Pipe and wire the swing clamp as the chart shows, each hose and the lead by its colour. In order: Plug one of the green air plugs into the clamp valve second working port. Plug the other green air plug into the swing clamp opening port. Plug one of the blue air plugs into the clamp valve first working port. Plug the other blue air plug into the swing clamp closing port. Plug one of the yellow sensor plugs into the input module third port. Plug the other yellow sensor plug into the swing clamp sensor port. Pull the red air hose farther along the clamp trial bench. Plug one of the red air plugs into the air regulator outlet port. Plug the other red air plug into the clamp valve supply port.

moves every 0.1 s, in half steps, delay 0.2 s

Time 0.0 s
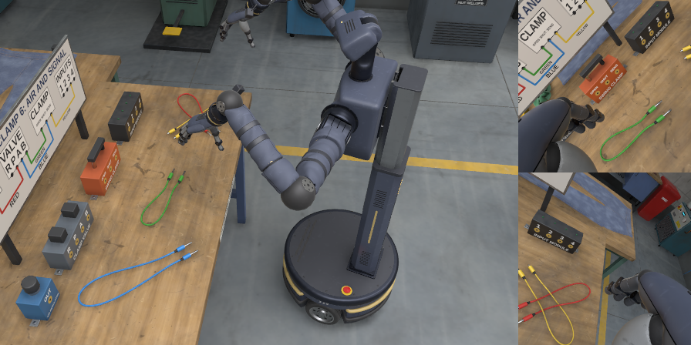C546 R480746653500600500408500539096t515488623i521606624m504606625r487607622l472604602e551723703 L457768543500600500592500461096t515512623i521394624m504394625r487393622l472396602e526757480

hold
R500496500 L500496500
R500486500e500486500 L500486500e500486500
R502472501e500472500 L500472500e500474500
R502460501e500462500 L502460501e500460500
R502452501e501456498 L502452501e504448501
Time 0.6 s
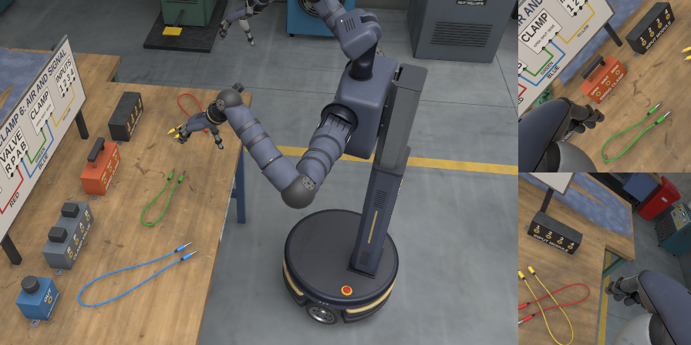C546 R480742653500600500408500539096t515488623i521606624m504606625r487607622l472604602e551720703 L456765543500600500592500461096t515512623i521394624m504394625r487393622l472396602e526753480

R500450500e500454497 L500448500e504446501
R500456500e500458500 L500454500e500456500
R500458500e500458500 L500458500e500458500
R500458500e500458500 L500460500e500460500
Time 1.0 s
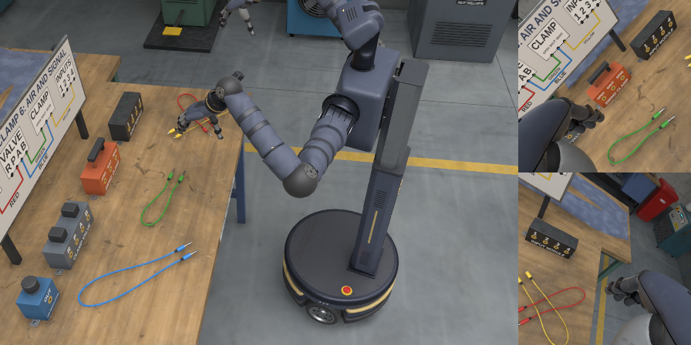C546 R480732653500600500408500539096t515488623i521606624m504606625r487607622l472604602e551710703 L457754543500600500592500461096t515512623i521394624m504394625r487393622l472396602e527742480

R500458500e500458500 L500460500e500460500
R502458501e500458500 L502458501e500458500
R502460501e500460500 L502458501e500462500
R500462500e500462500 L500460500e500462500
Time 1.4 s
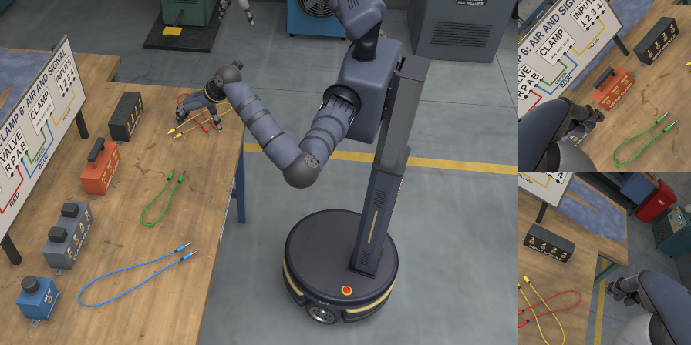C546 R480722653500600500408500539096t515488623i521606624m504606625r487607622l472604602e552701703 L457744543500600500592500461096t515512623i521394624m504394625r487393622l472396602e527733480

R500464500e500462500 L500464500e500464500
R500462500e500462500 L500464500e500464500
R500464500e499464502 L500466500e498468499
R500474500e499466504 L500472500e494478498
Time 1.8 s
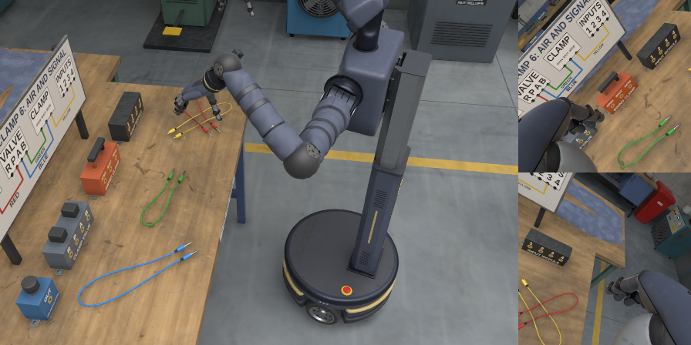C546 R480714653500600500408500539096t515488623i521606624m504606625r487607622l472604602e552692703 L457736543500600500592500461096t515512623i521394624m504394625r487393622l472396602e527724480

R502488501e499480504 L502486501
hold
hold
hold
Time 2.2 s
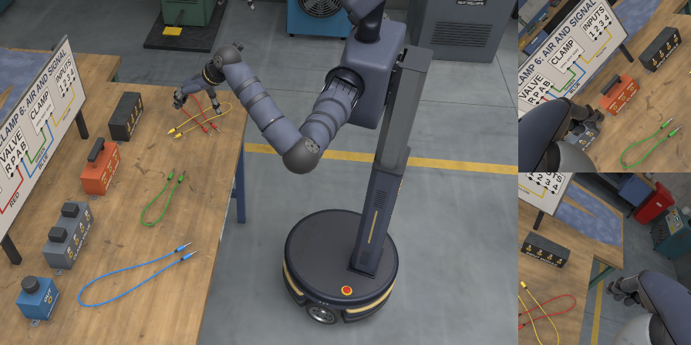C546 R480710653500600500408500539096t515488623i521606624m504606625r487607622l472604602e551688704 L457733543500600500592500461096t515512623i521394624m504394625r487393622l472396602e526722480

hold
hold
B504500504
B513500513
B525501525
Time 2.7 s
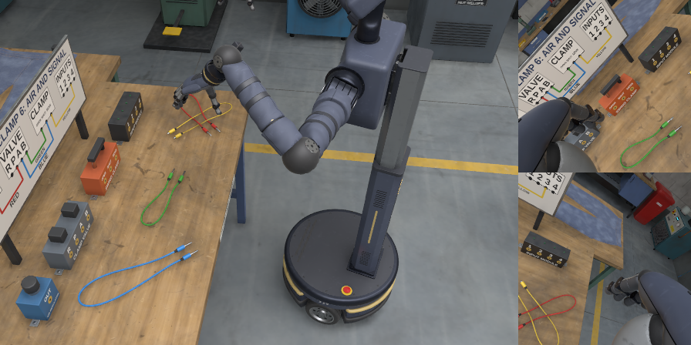C546 R480710653500600500408500539096t515488623i521606624m504606625r487607622l472604602e550688704 L457732543500600500592500461096t515512623i521394624m504394625r487393622l472396602e526722480

R488504499 L490504500 B537501535
B547502543
B554502551
L497502498 B559503557
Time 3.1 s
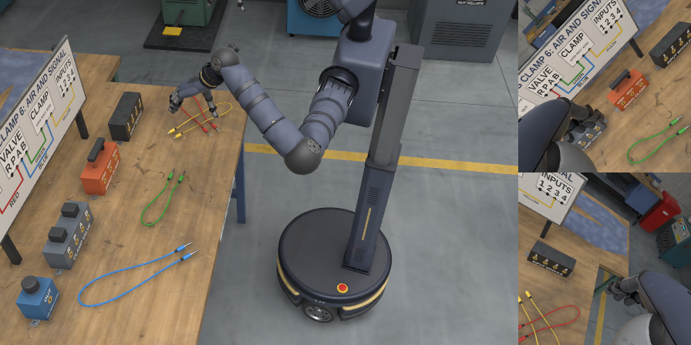C546 R465710647500600500405500531096t515488623i521606624m504606625r487607622l472604602e526688703 L451732535500600500595500469096t515512623i521394624m504394625r487393622l472396602e524722478

B562503560
B563504560
B561503558
B557503553
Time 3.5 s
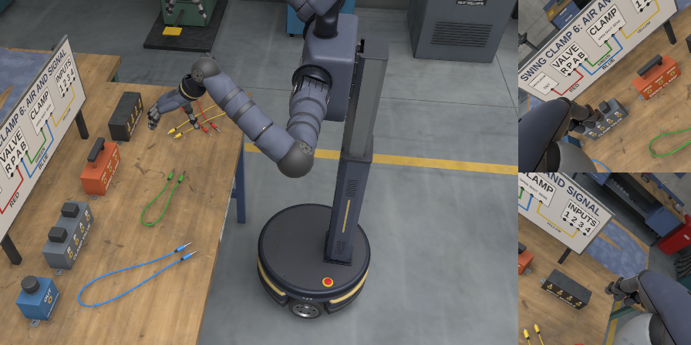C546 R428710628500600500401500511096t515488623i521606624m504606625r487607622l472604602e482688697 L438732516500600500599500489096t515512623i521394624m504394625r487393622l472396602e521723475

B551503548
B543502540
L507496500 B532501529
B520501519
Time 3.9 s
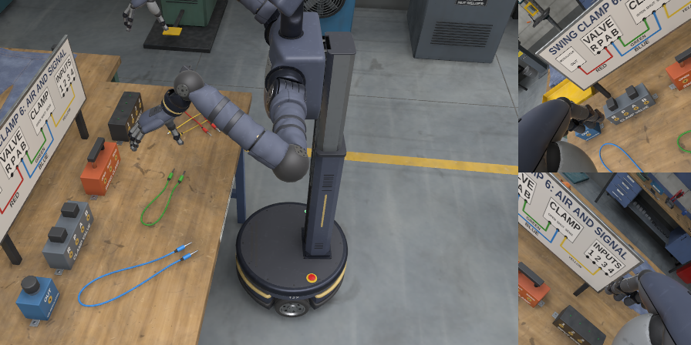C546 R405711611501600500400501497096t515488623i521606624m504606625r487607622l472604602e447688686 L430733501500600500600500503096t515512623i521394624m504394625r487393622l472396602e519722473

B509501509
R510496507 L508496506
hold
hold
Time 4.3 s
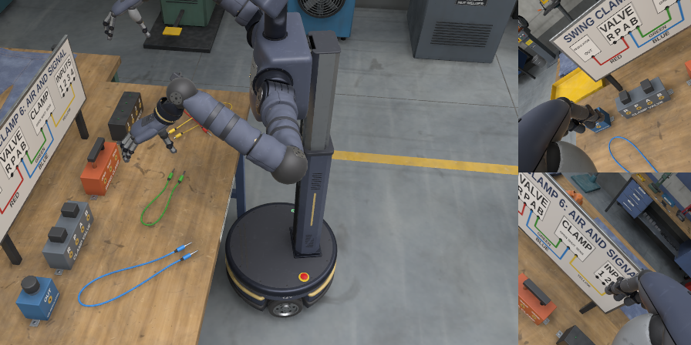C546 R398711604500600500400501492096t515488623i521606624m504606625r487607622l472604602e439688683 L428733496500600500600500508096t515512623i521394624m504394625r487393622l472396602e519722472

hold
hold
B500500500
Li498500500m500512501r500507501l500501500
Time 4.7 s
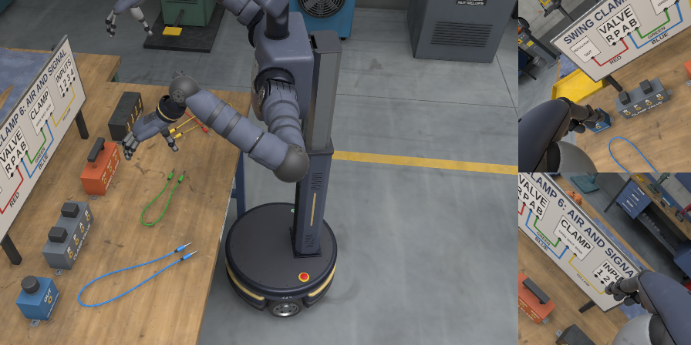C546 R399710605500600500400500492096t515488623i521606624m504606625r487607622l472604602e439688683 L428733497500600500600500508096t515512623i521394624m504394625r487393622l472396602e519722472

Li496500500m500543488r500533498l502518507
Li495500500m501559464r502562474l505549500
Lm502545454r502556453l507563475
Li498500500m502521464r503533451l505546453
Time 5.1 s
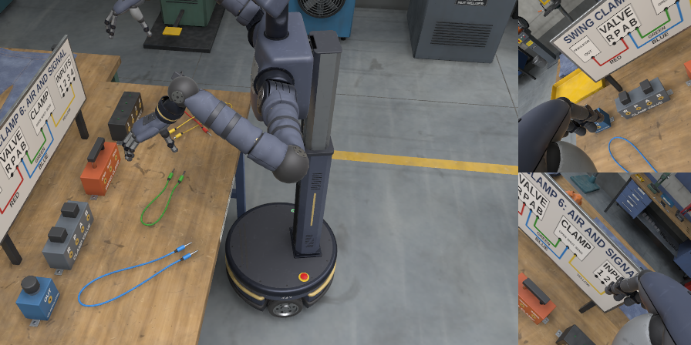C546 R399710605500600500400500492096t515488623i521606624m504606625r487607622l472604602e439688683 L429732497500600500600500508089t515512623i518395624m504422621r487414622l473405607e519722472

Lm501505484r502508471l503518460
Lm501502493l500501479
Lm500501495l501500496
L504512501t500493501i499507501r500499496l501499496
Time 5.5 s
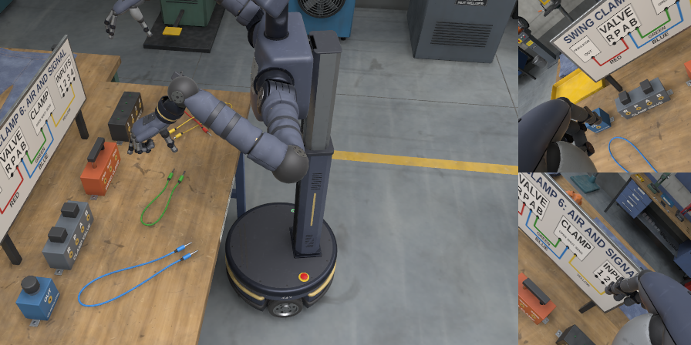C546 R399710605500600500400500492096t515488623i521606624m504606625r487607622l472604602e439688683 L428733496500600500600500508072t515512623i516395624m506456578r490461571l478462564e519722472

L509538501503502500500t500488501i499511501
L510564503503504500500t500487501i500512501l500499498e449642495
L513584502503506500500t500489498i500513493e453662510
L518600503506506499500t500489492i500513487e474658528
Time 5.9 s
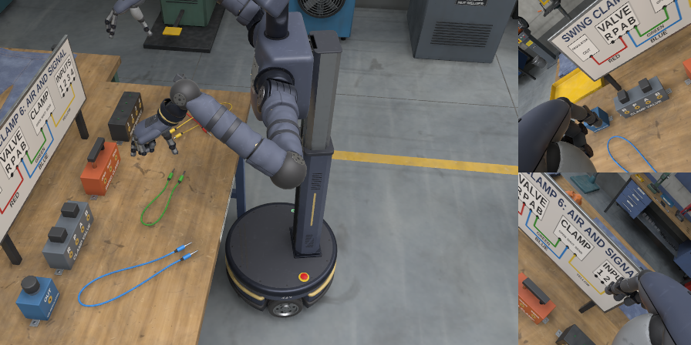C546 R399710606500600500400500492096t515488623i521606624m504606625r487607622l472604602e439688683 L430738497500600501600500507058t515503624i515404625m506457574r490460567l479461560e513740471

L523612506506506499500t501486483i501513483e501648543
L527620507504506498500i501510489e538622547
L527626510504508498500t501489489i502510494e560604553
L523626512506508499500t500490496i501510499e561596562
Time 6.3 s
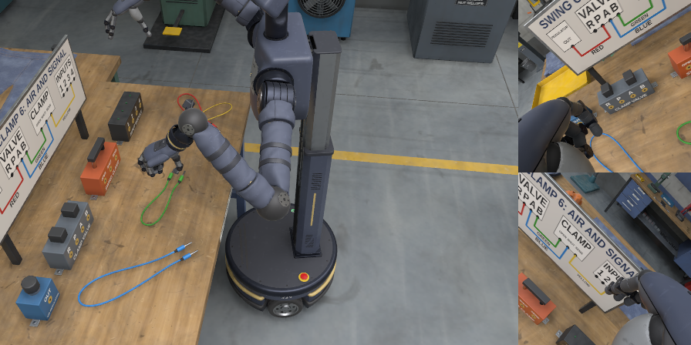C546 R399710605500600500400500492096t515488623i521606624m504606625r487607622l472604602e439688683 L433761498499600506600501502033t517487613i516421610m506457574r490460566l479461560e513772480

L515624523506508499500t501490499i501505500
L505620541506508499500t500497499i500504500
L492608563507508500500
L480594582507508500500t500501500
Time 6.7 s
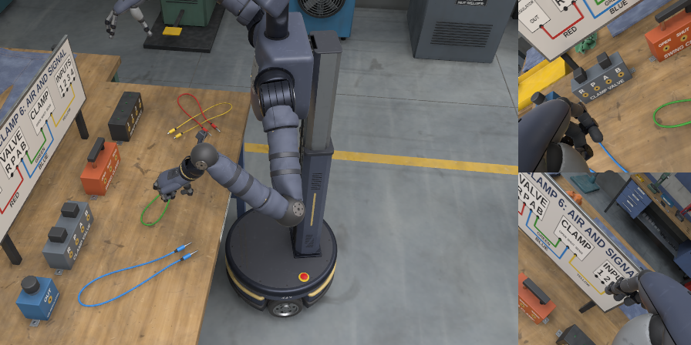C546 R399710605500600500400500492096t515488623i521606624m504606625r487607622l472604602e439688683 L438792504501599511600500495017t517475607i517431608m506457574r490460566l479461560e525791494

L470574597506508499500t500498500
L461558605506508499500t500501500i500502499e467534533
L453546609507508500500t500497499i501505498m500500498r500500498l500500498e450538538
L449538611507508500500t500499500i500501500m500499500r500500499l501500500e442538542
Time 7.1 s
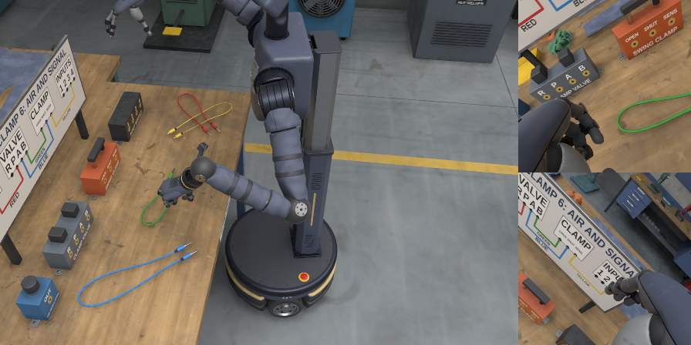C546 R399710605500600500400500492096t515488623i521606624m504606625r487607622l472604602e439688683 L433808522502599515599499489016t517475606i517432608m506457574r490460566l479461560e524799502

L451536612507506500500t500496499i500503499m500500499r500500498l500500499e440536548
L454538612507506500500t500499500i499497501m500500502r500500501l500500501e445536556
L464544605506506499500t500500501e459532560
L473550592506506499500e475526556
